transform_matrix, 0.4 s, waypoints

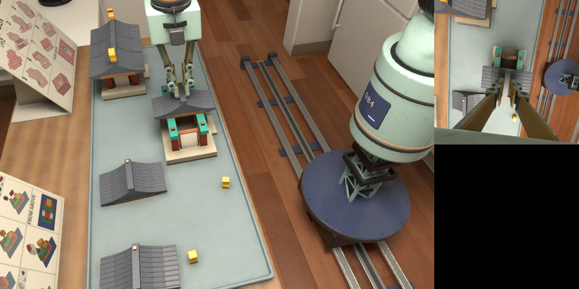R 755 -57 186, 0 0 -100, -100 1 0, 15. Camera 820 652 771, -15 -63 -76, -97 23 0
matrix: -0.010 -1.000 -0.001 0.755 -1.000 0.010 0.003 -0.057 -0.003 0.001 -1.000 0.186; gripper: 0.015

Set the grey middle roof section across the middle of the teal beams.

matrix: -0.010 -1.000 0.000 0.755 -1.000 0.010 0.003 -0.057 -0.003 0.000 -1.000 0.185; gripper: 0.036
